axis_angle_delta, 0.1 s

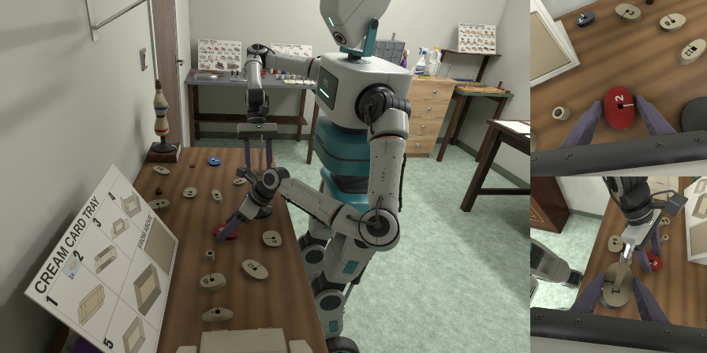R 351 64 150, -4 56 -83, 100 6 -1, 57. L 460 195 19, 52 -20 -83, -36 -93 0, 71. Base. Camera 472 1015 667, -13 -87 -48, -99 11 7

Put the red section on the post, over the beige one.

right position: 0.0 0.0 -2.6; rotation: 0.33 -0.92 -0.23 0.1; gripper: 4.7
left position: 0.0 0.0 0.1; rotation: -0.94 -0.31 0.16 0.1; gripper: 4.0
base: 0.0 0.0 0.0
